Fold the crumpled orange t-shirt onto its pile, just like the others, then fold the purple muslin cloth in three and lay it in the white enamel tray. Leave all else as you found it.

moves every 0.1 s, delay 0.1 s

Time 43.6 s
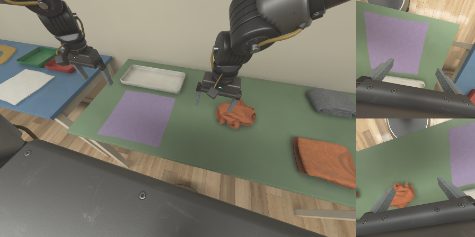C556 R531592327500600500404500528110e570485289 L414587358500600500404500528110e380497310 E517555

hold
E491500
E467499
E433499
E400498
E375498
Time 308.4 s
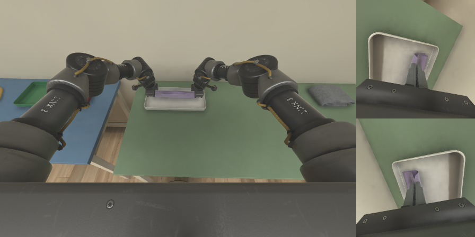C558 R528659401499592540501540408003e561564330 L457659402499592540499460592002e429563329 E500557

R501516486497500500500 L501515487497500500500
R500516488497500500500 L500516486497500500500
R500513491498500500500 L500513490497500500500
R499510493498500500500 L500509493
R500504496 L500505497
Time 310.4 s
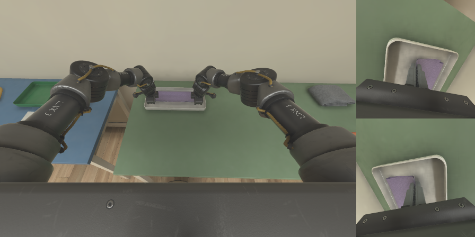C558 R528668393499594534501534406003e564574328 L457668394500594534499466594002e428568328 E500557

Re506517494
Re505517493
Re504517493
Re504517492
Re503518492
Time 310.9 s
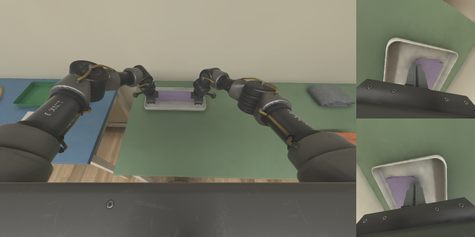C558 R529668393499594534501534406003e566582325 L457667394500594534499466594002e428568328 E500557

Re503518491
Re502518491
Re501518490
Re500519490
Re499519489
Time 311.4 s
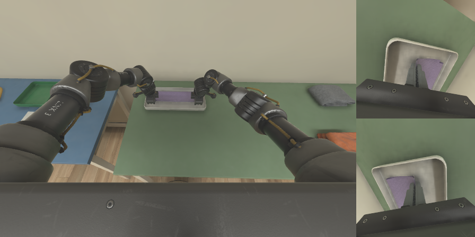C558 R529668393499594534501534406003e567591320 L457667394500594534499466594002e428568328 E500557

Re498520488
Re497520487
Re496520487
Re494519486
R500500500500500500521e493517487 L500500499500500500521
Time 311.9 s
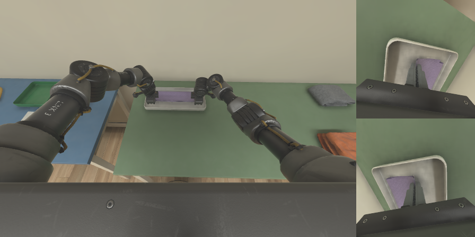C558 R529668393499594534501534406003e566601314 L457667394500594534499466594002e428568328 E500557

R500500500499500500500e493509493 L500500499498500500500
R500500500497500500500e493499501 L500501500496500500500
R500500501494500500500 L500501501494500500500
R500501500492500500500 L500501500492500500500
R499500500492500500500 L500500500492500500500
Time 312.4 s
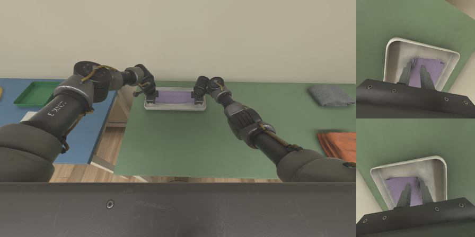C558 R529668394499596529501529404024e562604313 L457668394500596529499471596023e431569328 E500557

R500500499494500499500 L500499500494500500500
L500499499497500500500
R500499499499500500500
R500499500
hold
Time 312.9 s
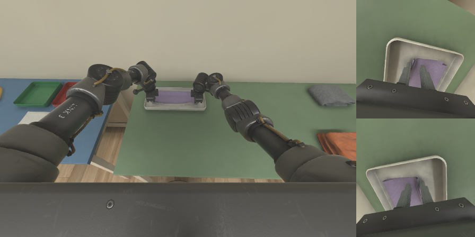C558 R529668393500598521501521402024e558598316 L457668394500598521499479598023e439570327 E500557

R500500498498500500500 L500500498498500500500
R500500495496500500500 L500500495496500500500
R500501492494500500500 L500501492494500500500
R500502490493500500500 L500502490492500500500
R500502490492500500500 L499504489492499500500e523512494
